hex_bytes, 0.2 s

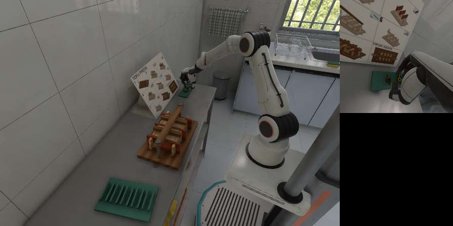R 128 754 1248, 0 100 0, -60 0 80, 15, tips 24 41 155, 25 92 156, 9 62 105, -14 57 94, -30 56 85. Base. Camera 799, 0 63 78, 100 0 0

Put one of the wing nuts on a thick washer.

8357F9822804801856E43800800800800800800800800800800800800800800800800800800
